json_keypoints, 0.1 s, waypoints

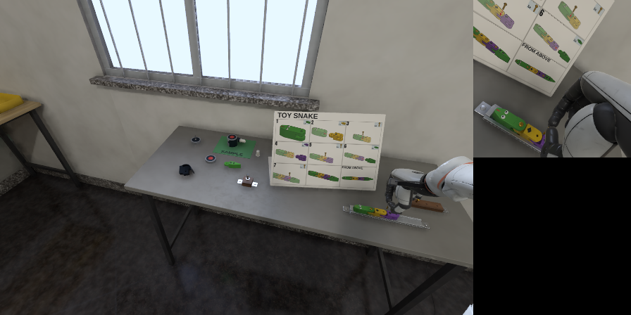R 678 -124 63, 1 -2 -100, 100 9 1, 0, tips 24 54 154, 26 76 157, 9 63 94, -15 59 84, -31 58 76. Base. Camera 21 187 678, 73 28 -63, 36 -93 0
{"arm": {"points": [676.6, -121.7, 183.3, 668.3, -124.6, 63.2, 688.2, -122.9, 63.4], "thumb": [23.9, 54.4, 154.5], "index": [26.2, 76.4, 157.0], "middle": [9.2, 63.0, 93.8], "ring": [-14.5, 59.1, 83.8], "little": [-30.6, 57.6, 75.9]}, "base": [0.0, 0.0, 0.000]}

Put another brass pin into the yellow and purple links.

{"arm": {"points": [675.0, -119.1, 178.0, 665.5, -121.0, 57.9, 685.5, -119.2, 58.0], "thumb": [24.4, 57.9, 152.9], "index": [27.2, 73.3, 155.9], "middle": [9.2, 63.0, 93.7], "ring": [-14.9, 59.6, 83.4], "little": [-29.8, 57.5, 75.8]}, "base": [0.0, 0.9, 0.000]}
